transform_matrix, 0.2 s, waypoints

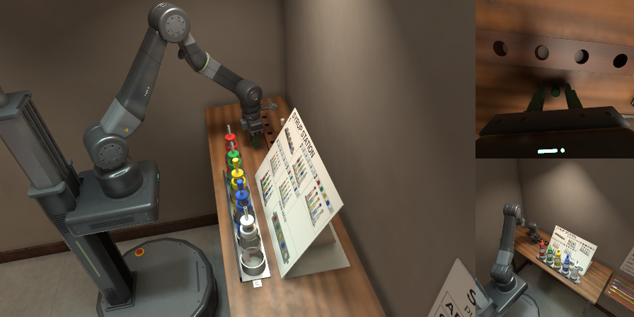R 560 150 18, 0 0 -100, 16 -99 0, 38. Base. Camera 425 -963 892, 4 76 -65, 98 -15 -11
matrix: 0.987 0.163 0.002 0.560 0.163 -0.987 0.001 0.150 0.002 0.000 -1.000 0.018; gripper: 0.038
base: 0.000 0.000 0.000

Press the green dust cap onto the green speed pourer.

matrix: 0.987 0.163 0.002 0.560 0.163 -0.987 0.001 0.149 0.002 0.000 -1.000 0.018; gripper: 0.000
